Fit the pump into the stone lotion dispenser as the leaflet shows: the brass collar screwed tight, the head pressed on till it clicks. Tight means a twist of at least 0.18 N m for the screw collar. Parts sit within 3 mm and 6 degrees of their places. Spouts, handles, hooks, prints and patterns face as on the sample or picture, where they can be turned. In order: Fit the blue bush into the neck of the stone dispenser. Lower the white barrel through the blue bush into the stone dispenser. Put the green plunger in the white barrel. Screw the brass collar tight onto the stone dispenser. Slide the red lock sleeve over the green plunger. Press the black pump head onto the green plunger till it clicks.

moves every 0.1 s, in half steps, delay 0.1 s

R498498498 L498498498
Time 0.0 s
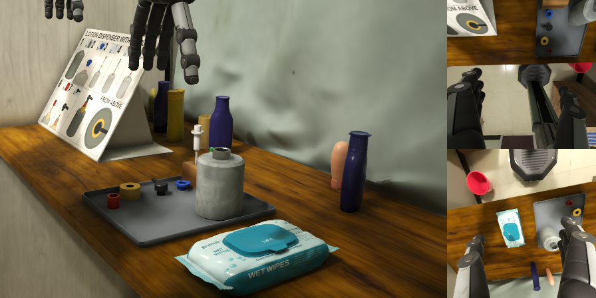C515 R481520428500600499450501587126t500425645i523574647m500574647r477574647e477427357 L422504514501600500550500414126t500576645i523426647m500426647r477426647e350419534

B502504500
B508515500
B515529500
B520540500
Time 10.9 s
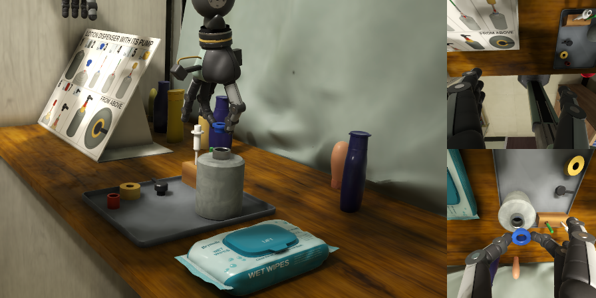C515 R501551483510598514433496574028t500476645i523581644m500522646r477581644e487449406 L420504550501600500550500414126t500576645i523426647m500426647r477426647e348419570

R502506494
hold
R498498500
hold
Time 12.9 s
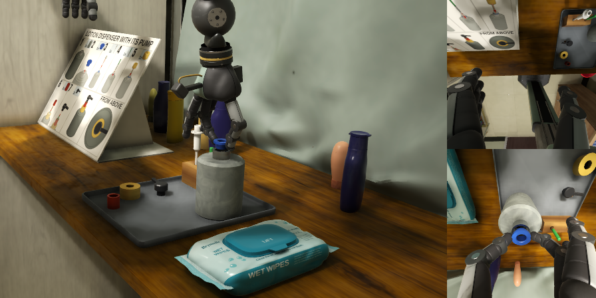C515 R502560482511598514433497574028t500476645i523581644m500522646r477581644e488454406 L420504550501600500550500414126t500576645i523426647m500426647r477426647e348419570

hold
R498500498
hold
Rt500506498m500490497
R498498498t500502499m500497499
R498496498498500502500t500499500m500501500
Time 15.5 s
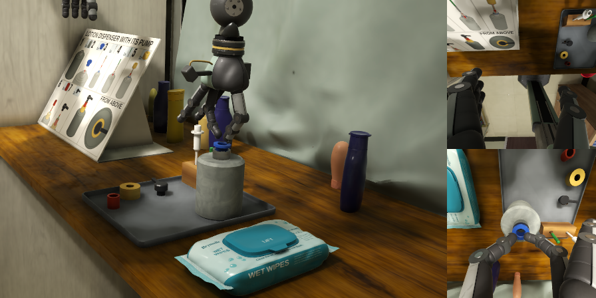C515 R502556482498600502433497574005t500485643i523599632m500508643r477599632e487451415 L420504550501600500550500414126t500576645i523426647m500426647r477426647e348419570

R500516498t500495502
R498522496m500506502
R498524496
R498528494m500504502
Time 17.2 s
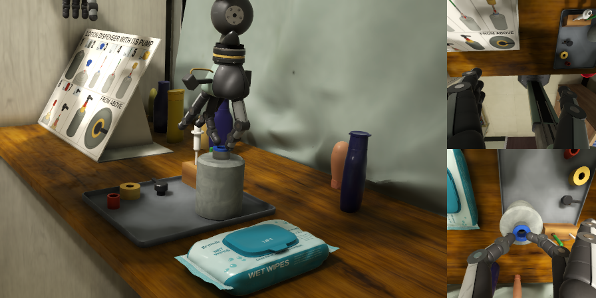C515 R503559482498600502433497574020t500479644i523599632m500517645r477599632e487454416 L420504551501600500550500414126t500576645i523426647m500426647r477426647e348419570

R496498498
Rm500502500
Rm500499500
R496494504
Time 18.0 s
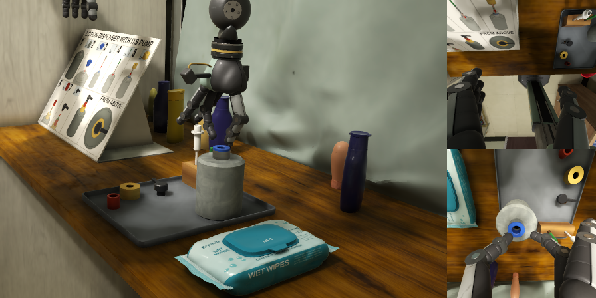C515 R501557486498600502433497574030t500476645i523599632m500523647r477599632e486453419 L420504550501600500550500414126t500576645i523426647m500426647r477426647e348419570

R470480585502502502500e475496577
R470482591
R468484593502500502500
R470490585
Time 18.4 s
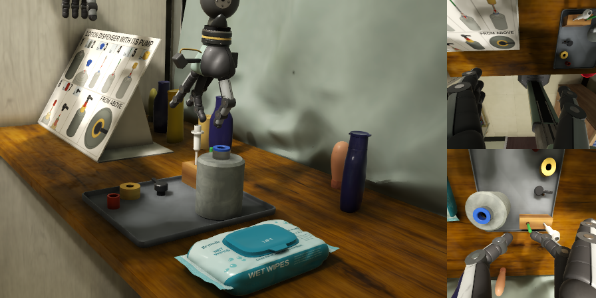C515 R495552505497600503433496575030t500476645i523599632m500523647r477599632e481452435 L420504551501600500550500414126t500576645i523426647m500426647r477426647e348419570

R473498573502500500500
R480508555
R489516528
R494516508
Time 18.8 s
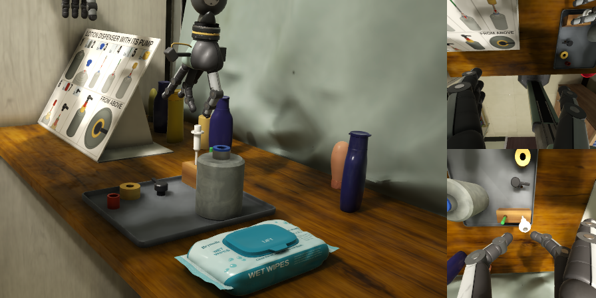C515 R490552522496600503433495574030t500476645i523599632m500523647r477599632e474455450 L419504551501600500550500414126t500576645i523426647m500426647r477426647e348419570

R498508500
hold
hold
hold
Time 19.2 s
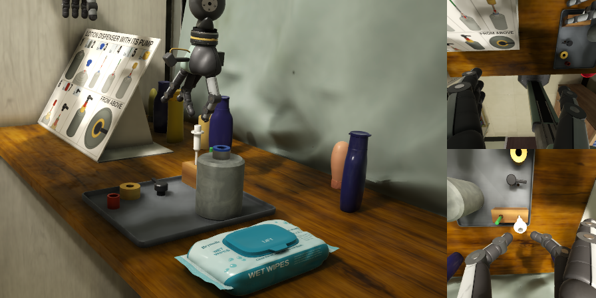C515 R489554523496600504433495574030t500476645i523599632m500523647r477599632e473457451 L420504550501600500550500414126t500576645i523426647m500426647r477426647e348419570

R500498496
hold
hold
hold
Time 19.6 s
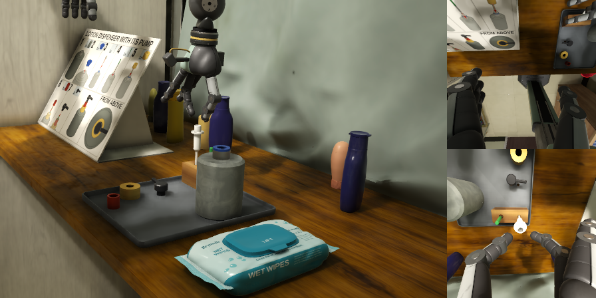C515 R489554523496600504433495574030t500476645i523599632m500523647r477599632e474457451 L419504551501600500550500414126t500576645i523426647m500426647r477426647e348419570

hold
hold
R498498494
hold
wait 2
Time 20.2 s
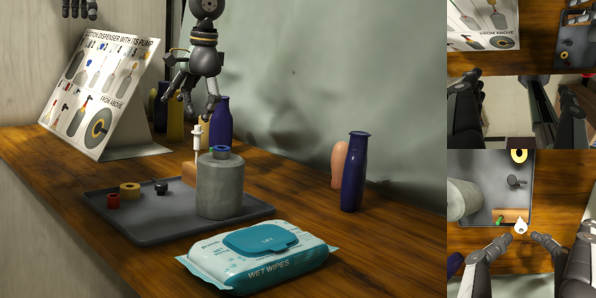C515 R489554523496600504433495574030t500476645i523599632m500523647r477599632e474457451 L420504551501600500550500414126t500576645i523426647m500426647r477426647e348419570

R500512498502500500500
R498528498
R498534496
R500530498
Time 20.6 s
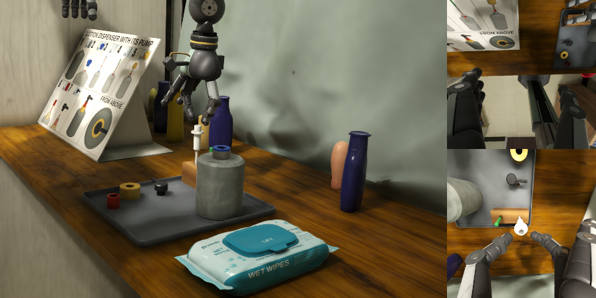C515 R489557523496600504433494574030t500476645i523599632m500523647r477599632e474459451 L419504551501600500550500414126t500576645i523426647m500426647r477426647e348419570

R500518498
hold
hold
hold
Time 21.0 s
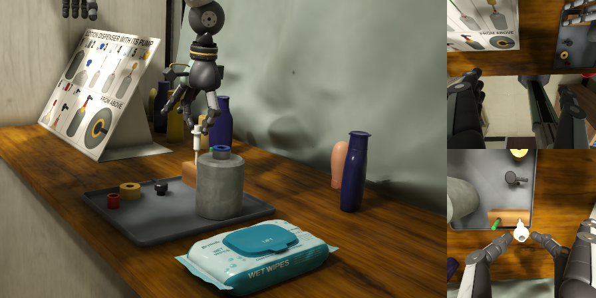C515 R489562523496600504433494574030t500476645i523599632m500523647r477599632e474462452 L420504551501600500550500414126t500576645i523426647m500426647r477426647e348419570

R498498496t500503500i500504497m500496500r500504497
Rt500505500m500494500
Rt500505500
Rt500505500m500494500
Rt500505500m500494500
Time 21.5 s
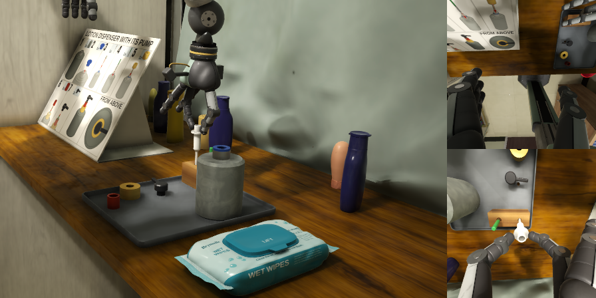C515 R489562523496600504433494574022t500479645i523602630m500518647r477602630e475462451 L420504551501600500550500414126t500576645i523426647m500426647r477426647e348419570

Rt500505500m500494500
Rt500505500m500494500
Rt500501500m500497499
Rt500504498i500498501m500491496r500498501
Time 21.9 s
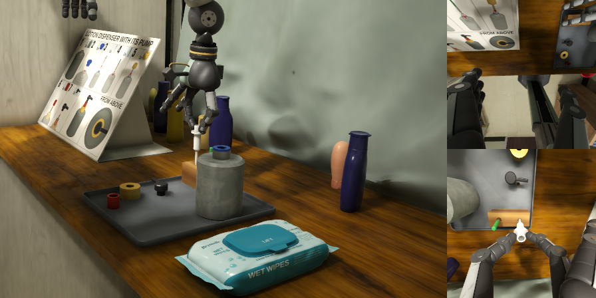C515 R489561523496600504433494574013t500483645i523603629m500514648r477603629e475462451 L420504551501600500550500414126t500576645i523426647m500426647r477426647e348419570

Rt500508496i500495504m500485493r500495504
Rt500511495i500494505m500482492r500494505
Ri500494505m500483492r500494505
R500490496i500494505m500482492r500494505
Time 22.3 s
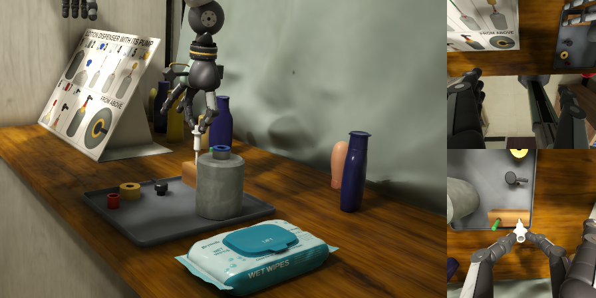C515 R489562523496600504433494574012t500484645i523598633m500514647r477598633e475462451 L420504551501600500550500414126t500576645i523426647m500426647r477426647e348419570

R500474496i500493505r500493505
R500452496i500493504r500493504e492466500
R500428496i500493504r500493504e490454496
R503414486500500500500i500493504r500493504
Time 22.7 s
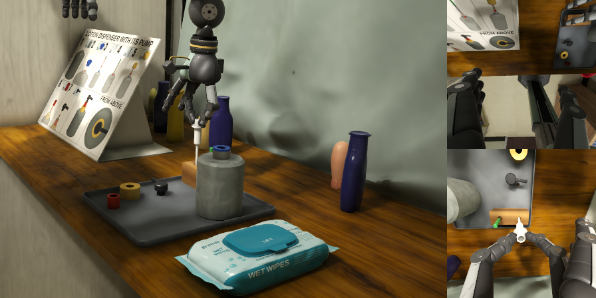C515 R489556523496600505433494574012t500484644i523590639m500514647r477590639e474458451 L420504551501600500550500414126t500576645i523426647m500426647r477426647e348419570

R507410468i500493504r500493504
R514414451t500510497i500493504r500493504
R519424435
R521434425i500496502r500496502
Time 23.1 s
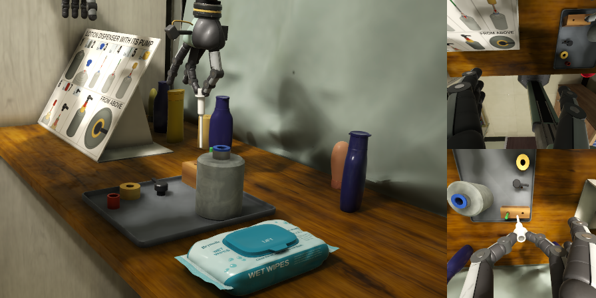C515 R491538518496600505433494574011t500485644i523582643m500514647r477582643e475446443 L419504551501600500550500414126t500576645i523426647m500426647r477426647e348419570

R525442419
R524452415e511466425
R526460411e509470424
R526476411e509482430
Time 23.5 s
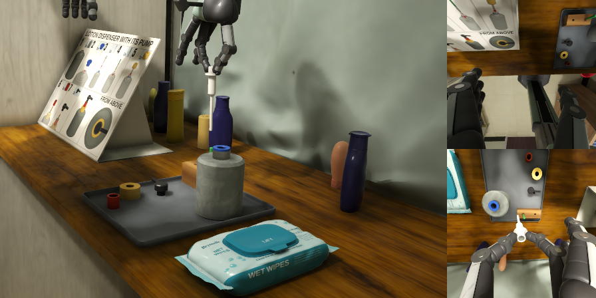C515 R496525501496600505433494574011t500485645i523579645m500514647r477579645e478438426 L420504551501600500550500414126t500576645i523426647m500426647r477426647e348419570

R524492415
R517510437
R509524466
R503524486
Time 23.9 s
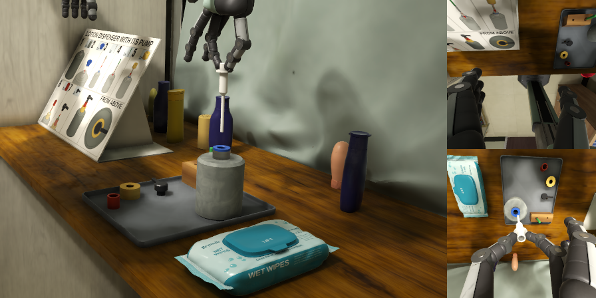C515 R501523484496600505433493574011t500485645i523578645m500514647r477578645e481436411 L420504550501600500550500414126t500576645i523426647m500426647r477426647e348419571

R500512496
hold
hold
hold
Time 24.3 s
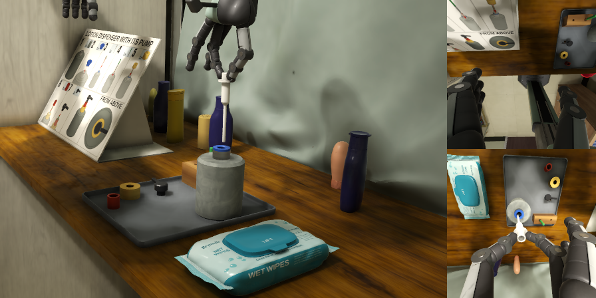C515 R502527482496600504433494574011t500485645i523578645m500514647r477578645e482437409 L420504551501600500550500414126t500576645i523426647m500426647r477426647e348419571

R498498498
hold
Ri500499500m500481491r500499500
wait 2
R496510498502500502500
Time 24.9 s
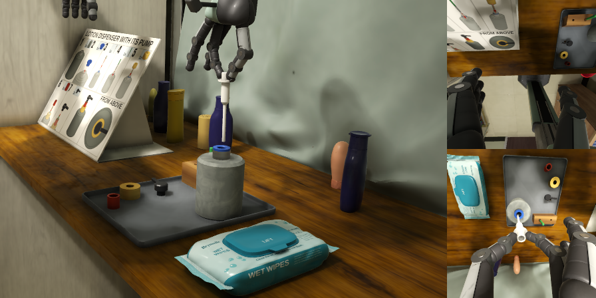C515 R502526482496600504433494574011t500485645i523577645m500514647r477577645e482437409 L420504550501600500550500414126t500576645i523426647m500426647r477426647e348419571

R496522498506500502500
R498536498504500502500
R500546496
R500558498
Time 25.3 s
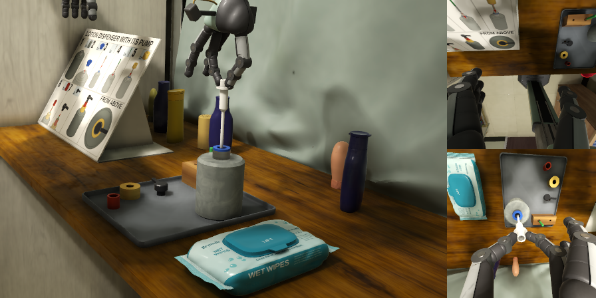C515 R502531482494600507433491574011t500485645i523577645m500514647r477577645e483440408 L420504550501600500550500414126t500576645i523426647m500426647r477426647e348419571

R498564498e512534509
R498560498e508526510
R498550498
R498538498
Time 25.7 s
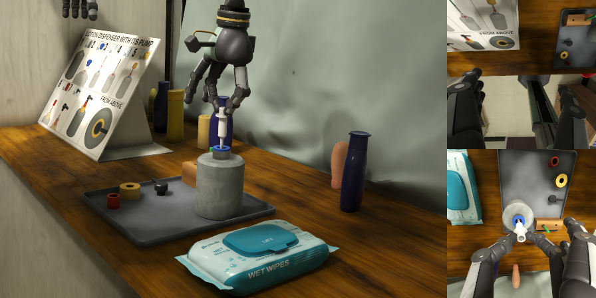C515 R502545482494600506433491574011t500485645i523577645m500514647r477577645e486447410 L420504550501600500550500414126t500576645i523426647m500426647r477426647e348419571

R498534496
R498536498
R498540498
R500534498
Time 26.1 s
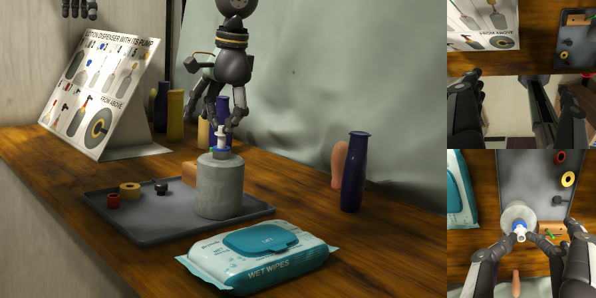C515 R502553482494600507433491574011t500485645i523577645m500514647r477577645e487452411 L420504550501600500550500414126t500576645i523426647m500426647r477426647e348419570

R498522498
hold
hold
hold
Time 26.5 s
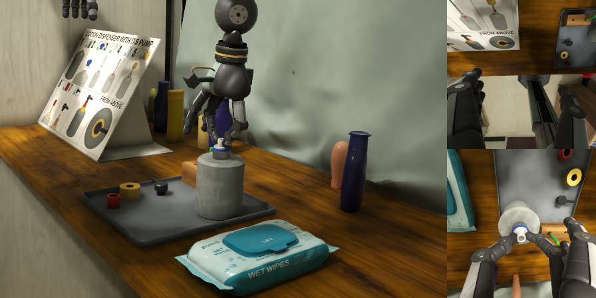C515 R502558482494600507433491574011t500485645i523577645m500514647r477577645e488455412 L420504550501600500550500414126t500576645i523426647m500426647r477426647e348419570

hold
Rt500507498m500485494
R500498498t500502499m500495498
Rt500499500m500501500
R498498498
Rt500499500m500501500
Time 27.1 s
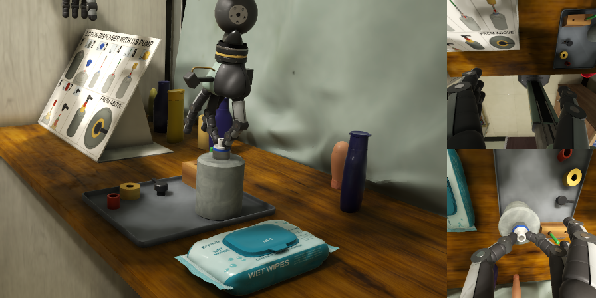C515 R502558482494600507433491574013t500484645i523577645m500515648r477577645e488455412 L420504550501600500550500414126t500576645i523426647m500426647r477426647e348419570

Rt500499500m500501500
Rt500496500m500503500
Rt500493500i500508496m500506499r500508496
Ri500514492m500505499r500514492
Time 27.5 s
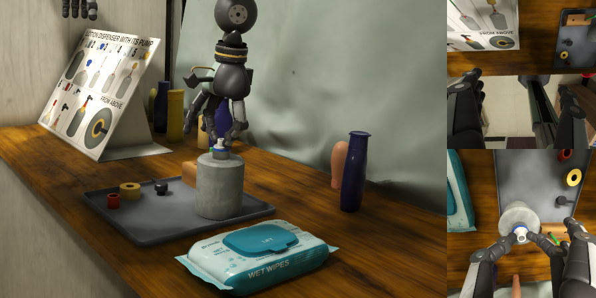C515 R502558482494600507433491574016t500482645i523577645m500516648r477577645e488455411 L420504550501600500550500414126t500576645i523426647m500426647r477426647e348419570

Rt500496500i500514492m500503499r500514492
R498488498t500499500i500513492r500513492
R498472500t500501500i500510493r500510493
R497464516i500509493m500499500r500509494
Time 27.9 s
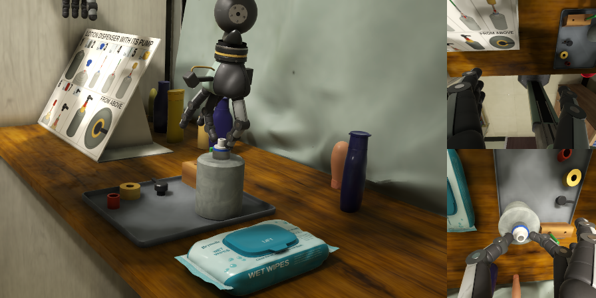C515 R502558482494600507433491574026t500477645i523593637m500521647r477593637e488454411 L420504550501600500550500414126t500576645i523426647m500426647r477426647e348419570

R492466542i500507495r500507495
R487484569
R484508589e482508595
R482528593498500498500e478522603
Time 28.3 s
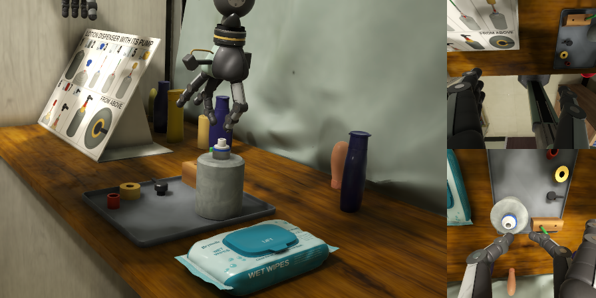C515 R501551491494600507433491574024t500478645i523602630m500520646r477602630e486452419 L420504550501600500550500414126t500576645i523426647m500426647r477426647e348419570

R486538585r500502498e476536597
R487544565
R491540534
R497526512
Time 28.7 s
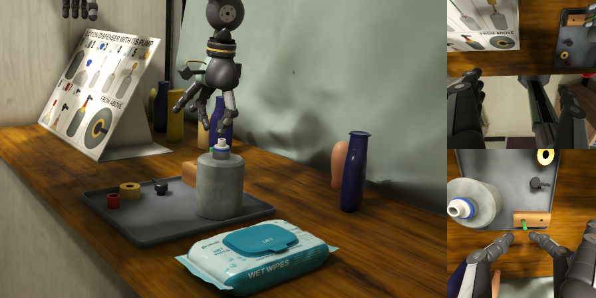C515 R497560510495600505433493574024t500478645i523603629m500520646r477601631e481458438 L420504551501600500550500414126t500576645i523426647m500426647r477426647e348419570

hold
R500500496
hold
hold
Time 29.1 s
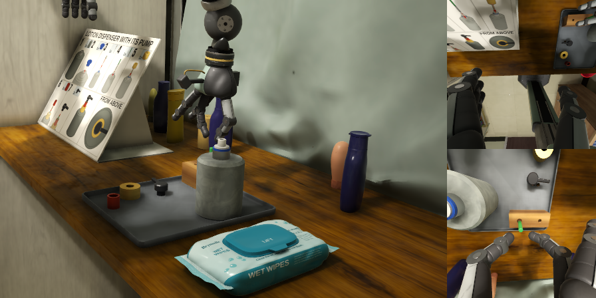C515 R497563511495600506433493574024t500478645i523602629m500520646r477601631e481461441 L420504550501600500550500414126t500576645i523426647m500426647r477426647e348419570

hold
hold
hold
R500514498
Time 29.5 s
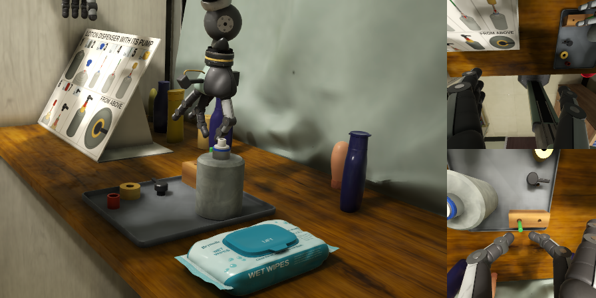C515 R497563512495600506433493574024t500478645i523602629m500520646r477601631e481461440 L420504551501600500550500414126t500576645i523426647m500426647r477426647e348419570

R500532498498500500500
R498540498
R500534500
R500520498
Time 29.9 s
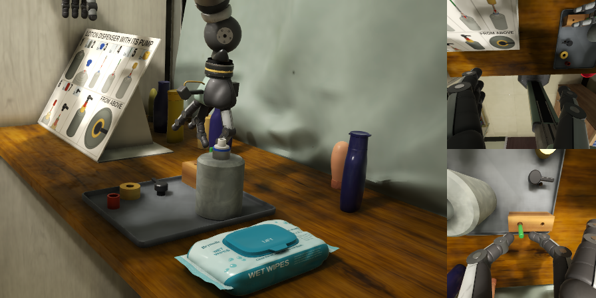C515 R497570512495600505433493574024t500478645i523602629m500520646r477601631e480465442 L420504551501600500550500414126t500576645i523426647m500426647r477426647e348419570

hold
hold
R498498496
Rt500501500m500499500r500502498
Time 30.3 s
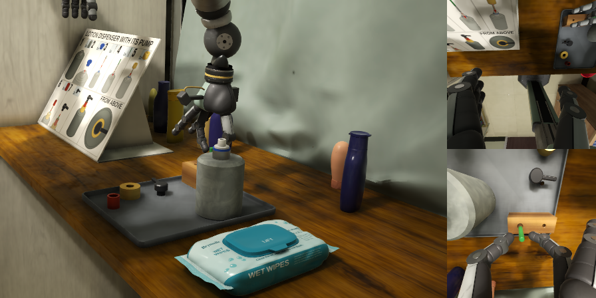C515 R497572512495600505433493574024t500478645i523602629m500520646r477601631e481467443 L419504550501600500550500414126t500576645i523426647m500426647r477426647e348419570

Rt500505500m500495500
hold
Rt500505500m500495500r500502498
Rt500505500m500495500
Rt500505500m500495500
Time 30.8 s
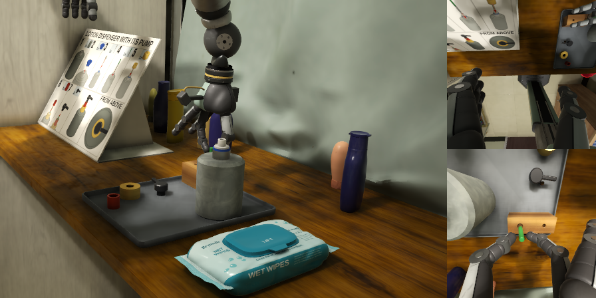C515 R497572512495600505433493574015t500482645i523602629m500515647r477601631e481467443 L420504551501600500550500414126t500576645i523426647m500426647r477426647e348419570

Rt500505500m500495500
Rt500505500m500495500
Rt500501500m500499500
Rt500503498i500499501m500494497r500501499
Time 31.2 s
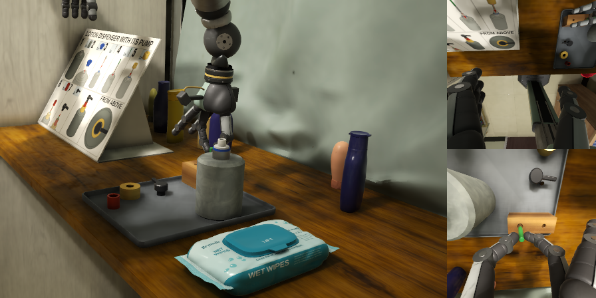C515 R497572512495600505433493574006t500487645i523602629m500511647r477600631e481467443 L420504551501600500550500414126t500576645i523426647m500426647r477426647e348419570

Rt500506497i500495504m500489495r500498501
Rt500508497i500494505m500487494r500495504
R498496498t500507497i500494505r500494505
R498482498t500508497i500494505r500495503
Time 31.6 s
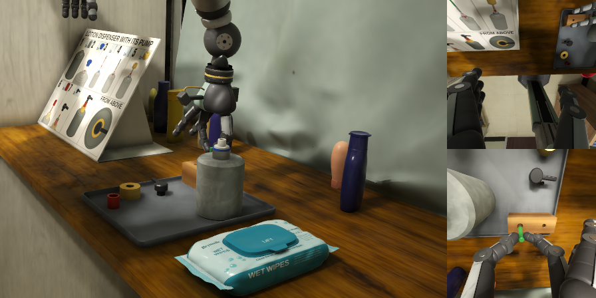C515 R497572512495600505433493574004t500488644i523599633m500510646r477596635e481467443 L420504551501600500550500414126t500576645i523426647m500426647r477426647e348419570

R498462496i500494505r500497502
R500444496i500493505r500497502
R500436492500498500500r500494503
R503432478500486500500
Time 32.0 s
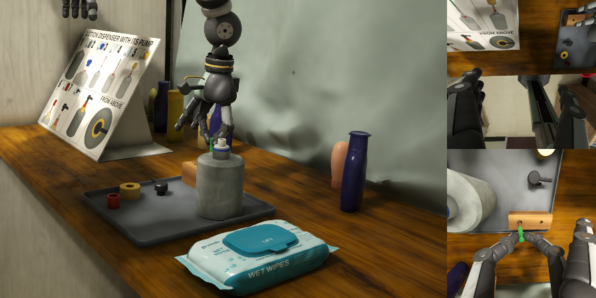C515 R497565512495600505433493574004t500488644i523592638m500510646r477590639e481463441 L420504551501600500550500414126t500576645i523426647m500426647r477426647e348419570

R506432458500470500500i500497502r500496502e503446466
R509432440500452500500r500495503e500436456
R509430430500438500500r500494503e498434450
R511430425500432500500e494436448
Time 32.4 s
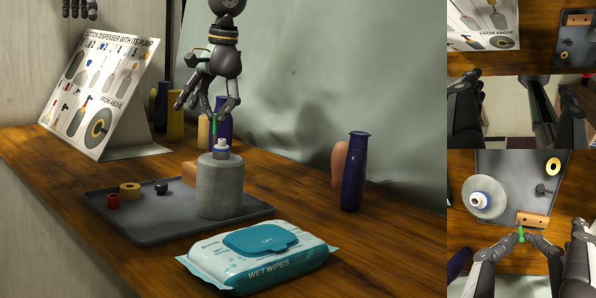C515 R499550504495600504419493558004t500488644i523588641m500510646r477584642e481450433 L420504551501600500550500414126t500576645i523426647m500426647r477426647e348419571

R511434425500434500500e494448448
R509446432498446500500e498468450
R509458440498460500500
R506484458500478500500
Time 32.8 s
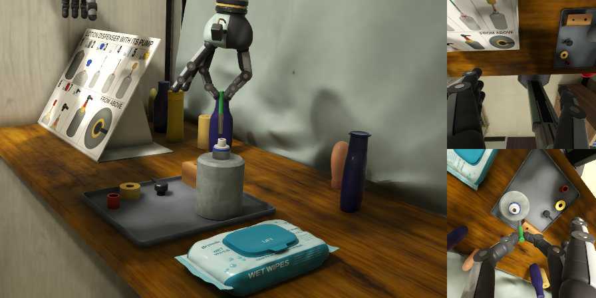C515 R501536488494600501401494514004t500488644i523587641m500510646r477579645e481438420 L419504550501600500550500414126t500576645i523426647m500426647r477426647e348419571

R503504476500490500500
R500506490
hold
hold
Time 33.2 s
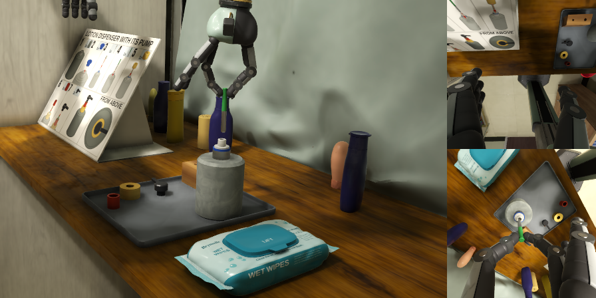C515 R502535482493600500400493503004t500488644i523587641m500510646r477579645e481437415 L420504550501600500550500414126t500576645i523426647m500426647r477426647e348419570

hold
hold
R498510496500500502500
R498520496
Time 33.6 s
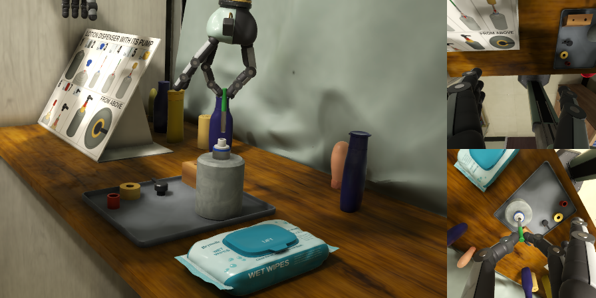C515 R502535482493600500400493503004t500488644i523587641m500510646r477579645e481437415 L420504550501600500550500414126t500576645i523426647m500426647r477426647e348419571

R498524496
R498520498e508522508
R498512498500500500500e506516506
Re504510506
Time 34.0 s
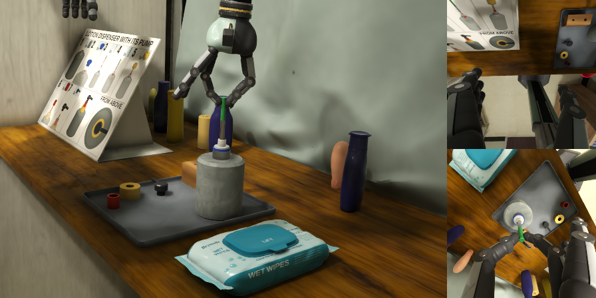C515 R502540482492600500400492503004t500488644i523587641m500510646r477579645e482440416 L420504550501600500550500414126t500576645i523426647m500426647r477426647e348419570

hold
hold
R498508498
R498520498
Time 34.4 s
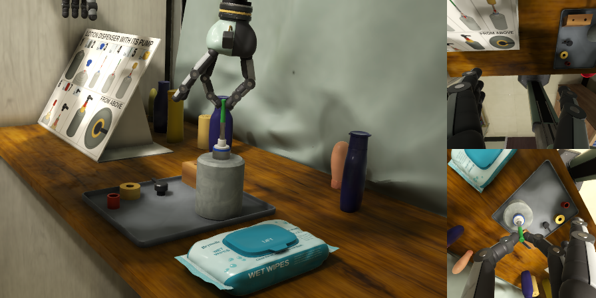C515 R502540482492600500400492503004t500488644i523587641m500510646r477579645e483441416 L420504550501600500550500414126t500576645i523426647m500426647r477426647e348419570

R500530498
R500534498
R498534498
R498530498
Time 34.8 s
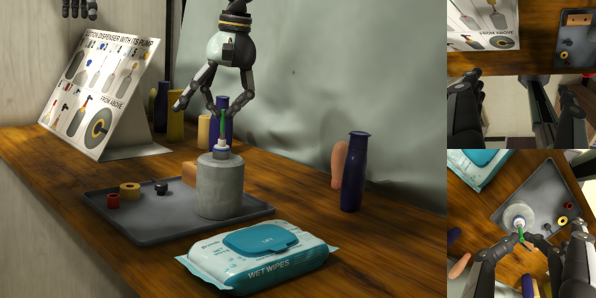C515 R502546482492600500400492503004t500488644i523587641m500510646r477579645e484445416 L420504550501600500550500414126t500576645i523426647m500426647r477426647e348419571

R498524496
R498516496
R498508498
hold
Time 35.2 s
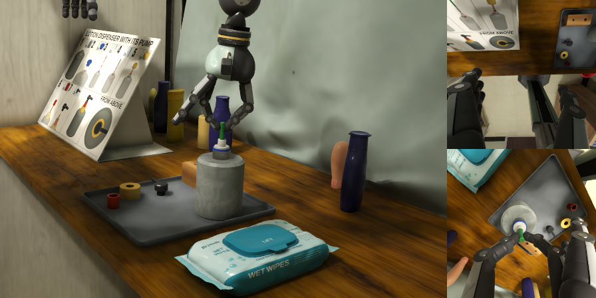C515 R502552482492600500400492503004t500488644i523587641m500510646r477579645e485448417 L420504550501600500550500414126t500576645i523426647m500426647r477426647e348419571

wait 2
R500500498t500504499m500494498
R500498498t500499500m500499500
Rm500501500
R498498498t500499500
Rt500499500m500501500
